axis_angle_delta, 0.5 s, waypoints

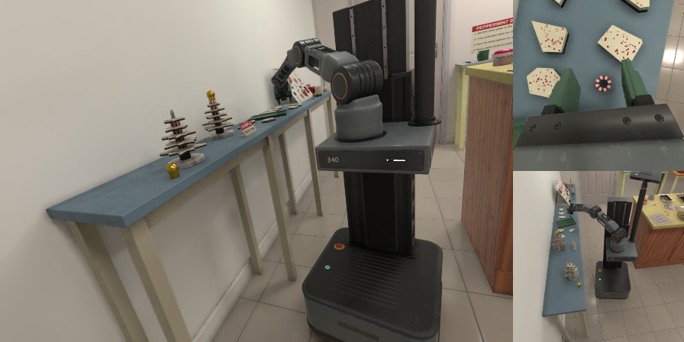R -449 -551 927, -67 -35 -65, -47 88 0, 56. Base. Camera 896 237 1042, -73 -60 -32, -57 80 -20

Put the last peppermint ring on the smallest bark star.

position: -0.3 -0.1 -4.4; rotation: 0.16 -0.28 0.95 0.5; gripper: 4.0
base: 0.0 0.0 0.0
